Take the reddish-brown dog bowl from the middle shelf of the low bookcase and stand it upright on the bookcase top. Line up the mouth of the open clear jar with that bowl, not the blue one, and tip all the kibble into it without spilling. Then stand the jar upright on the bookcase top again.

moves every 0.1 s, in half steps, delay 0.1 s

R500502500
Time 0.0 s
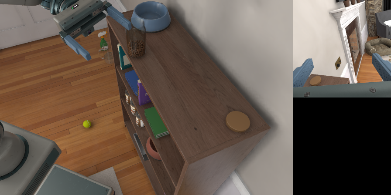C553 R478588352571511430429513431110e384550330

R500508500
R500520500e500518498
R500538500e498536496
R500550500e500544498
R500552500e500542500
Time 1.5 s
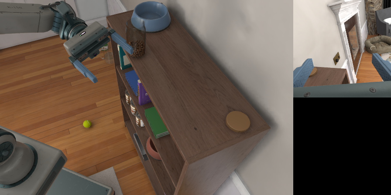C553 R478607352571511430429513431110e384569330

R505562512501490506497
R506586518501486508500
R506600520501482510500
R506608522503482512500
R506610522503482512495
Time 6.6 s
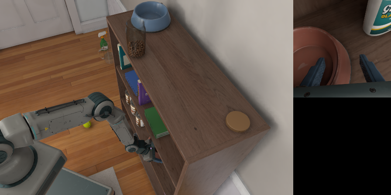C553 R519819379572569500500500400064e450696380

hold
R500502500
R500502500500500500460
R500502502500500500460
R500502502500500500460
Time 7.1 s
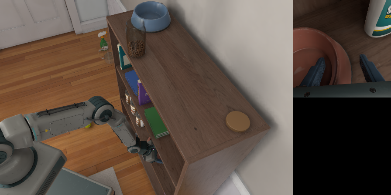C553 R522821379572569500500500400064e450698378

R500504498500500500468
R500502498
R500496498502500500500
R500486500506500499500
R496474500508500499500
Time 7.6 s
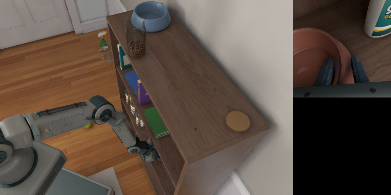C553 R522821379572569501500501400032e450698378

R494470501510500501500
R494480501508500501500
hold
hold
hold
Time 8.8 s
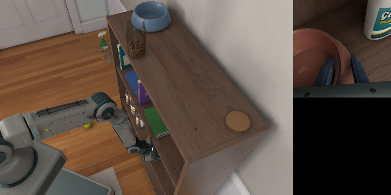C553 R521816379572569505500507400031e454691377

R471498494502506500500
R441494487500510500500
R416490481498514500500
R402490477498516502500
R395490475500518500500
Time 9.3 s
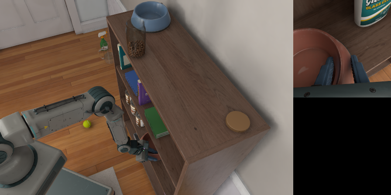C553 R510814376572569500494506400031e452687382

R395490475500518500500
R396490477498518502500e480480528
R393488475498518502500e480484526
R394484477498518500500e480480526
R398476481498520500500e478478526
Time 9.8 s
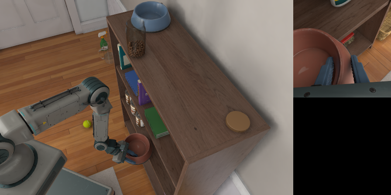C553 R481810370570570487477505403031e446683390

R409458488498522502500
R421438497500522502500
R443420509500520500500
R461408517500518500500
R472400523500518500500e492388505
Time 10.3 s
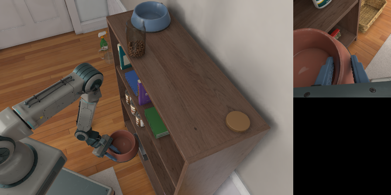C553 R457793368566570472458503409031e441670397

R478398524500518500500e490386497
R484398525500516500500e487388489
R484398523500514500500e486386481
R488396519500514500500
R489396515500512498500
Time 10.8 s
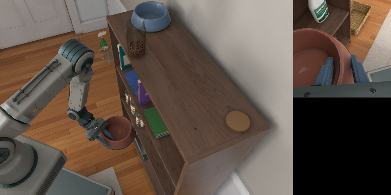C553 R451764375560571463445503416031e438641395

R491396511500508498500
R495394507500506500500e474390450
R498394500500506500500e473390440
R502394496e466394433
R503394492
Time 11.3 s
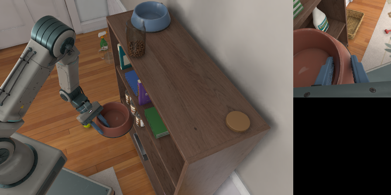C553 R449735377558571459440503420031e431612384

R507394487500498498500
R511396483500496498500
R512396481500496498500
R512396479500494498500
R512398477500494500500
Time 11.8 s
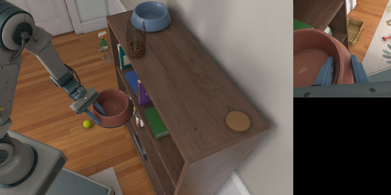C553 R451708373559570460442503419031e417586363

R512398477500494500500
R512396477500494498500
R512396479500494498500
R514396479500494498500
R516398479500494498500
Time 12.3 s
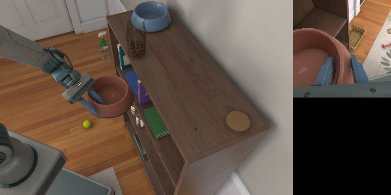C553 R455677367561571465448503415031e393571338

R522400480500492498500
R539408487500490500500
R562420493500490500500
R585446505500490498500
R600472513500488498500
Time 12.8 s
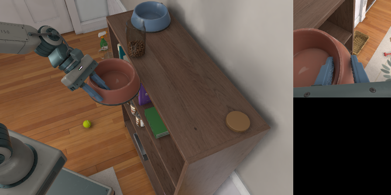C553 R466652363564571470455503411031e374569325

R608492519500488498500
R608502523500488498500
R607506525500488498500
R607508525500488498500
R606508523502490498500e579516525
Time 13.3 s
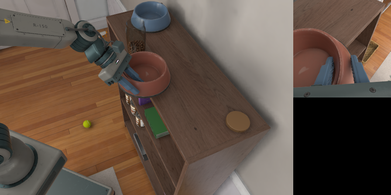C553 R495650368567570477465502406031e391570332

R605508525502490498500e578520519
R594512522502490498500
R576518519500490500500
R549524514
R529532508502496498500
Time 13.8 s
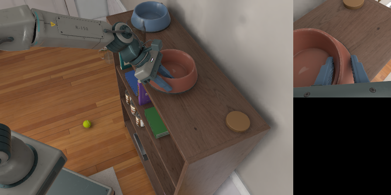C553 R520653373569571482473502404031e411576338

R512536505
R504536504
R500524502
hold
R498502500
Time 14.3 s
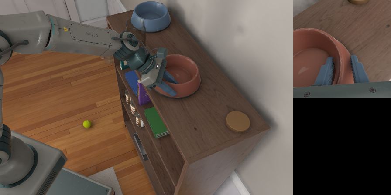C553 R523660374570570484474503403031e417578341

hold
hold
R500504500
R500508500
hold
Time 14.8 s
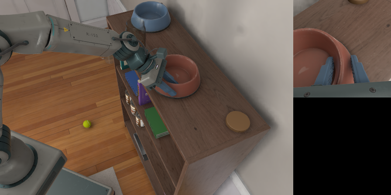C553 R523660374570570484474503403031e417578341

hold
R500504500498500502525
R496500500
R484482503
R468460507
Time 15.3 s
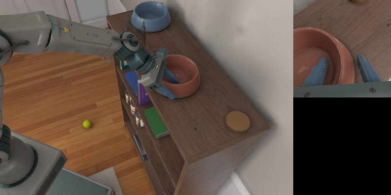C553 R522660374569570484474503403056e417578341

R453444510500500498500
R443438515500498498509
R434444526500492498500
R425456535500486498514
R420472545500478496500
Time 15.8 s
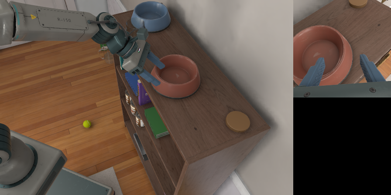C553 R510646378571569486477503403065e403573337

R418486551499472494515
R421494557499470492500
R423494561499468492508
R428498567499468492500
R432500570499468494504
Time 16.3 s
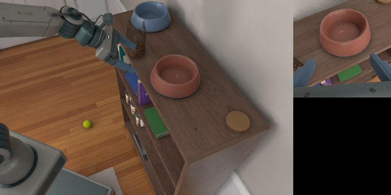C553 R486641395577564507506503400102e386570331

R440504574499468494500
R446506575499468492500
R452508572499470492500
R459508564499474494504
R470508549500478496500
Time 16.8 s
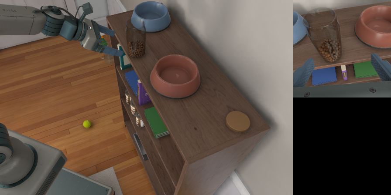C553 R471641415576559528534501406110e382569331

R479508534500484498500
R490506519
hold
R500502500
hold
